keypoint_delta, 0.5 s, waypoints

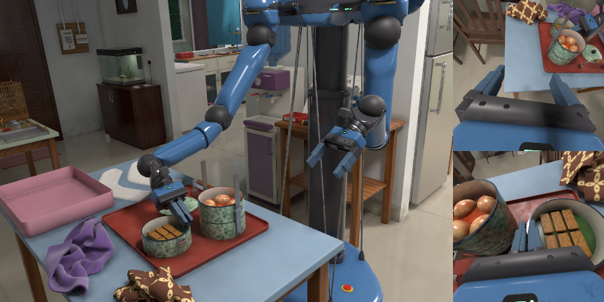R -150 538 968, 54 55 -64, -77 0 -64, 7. L 245 400 973, -68 62 -39, -50 0 87, 94. Base. Camera 598, -2 33 95, 100 6 0

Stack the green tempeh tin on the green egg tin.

R516313507495500495505499503 L500500500 B500500500
